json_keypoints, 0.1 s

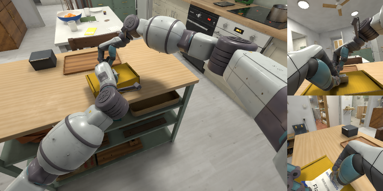R 850 -99 95, -41 39 -82, 70 72 -1, 0, tips 23 47 153, 24 71 155, 8 55 93. L 755 -109 110, 69 -28 -67, -72 -29 -63, 0, tips 22 -45 153, 26 -61 154, 9 -56 79. Base. Camera 216 -33 515, 63 -28 -72, -41 -91 0
{"right": {"points": [899.7, -145.8, 193.6, 843.4, -105.9, 94.9, 857.3, -91.6, 94.8], "thumb": [23.0, 46.9, 153.2], "index": [24.4, 70.7, 155.1], "middle": [8.4, 54.5, 93.2]}, "left": {"points": [672.8, -75.0, 190.5, 748.2, -112.0, 104.2, 762.7, -106.3, 116.7], "thumb": [22.2, -44.7, 153.3], "index": [25.7, -60.7, 153.9], "middle": [8.8, -56.1, 78.6]}, "base": [0.0, 0.0, 0.000]}

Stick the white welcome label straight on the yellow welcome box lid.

{"right": {"points": [899.0, -144.6, 188.1, 842.7, -104.6, 89.5, 856.6, -90.2, 89.4], "thumb": [19.7, 44.8, 153.5], "index": [24.3, 71.0, 155.4], "middle": [8.4, 54.6, 93.1]}, "left": {"points": [675.0, -73.9, 191.1, 750.4, -110.9, 104.8, 764.9, -105.2, 117.3], "thumb": [22.5, -44.2, 153.2], "index": [25.8, -61.1, 153.6], "middle": [8.8, -55.3, 79.3]}, "base": [0.1, 0.0, 0.000]}
